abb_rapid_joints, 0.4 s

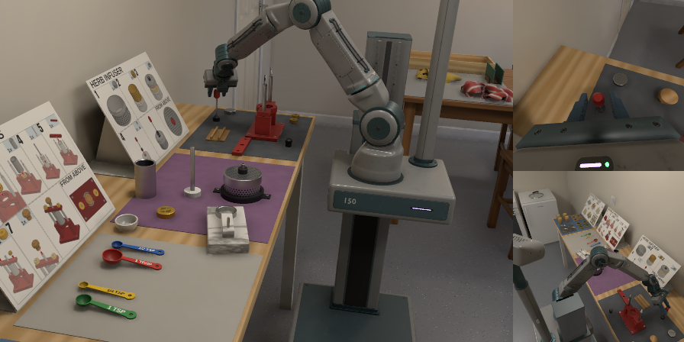R joints 102 34 -13 95 -52 29 -94, -274 -568 105, -63 -29 -72, -41 91 0, 41. Torso joints 466. Base. Camera 1668 -102 651, -91 -14 -39, -17 98 4
MoveAbsJ [101.7,33.9,-13.0,94.6,-51.9,29.1,-93.7], vmax, fine, tool0;
g_MoveTo 40.6;
Set_torso [465.7];
Set_base [0.0,0.0,0.0];

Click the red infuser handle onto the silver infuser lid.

MoveAbsJ [102.0,33.5,-12.6,94.3,-51.4,29.7,-94.5], vmax, fine, tool0;
g_MoveTo 0.6;
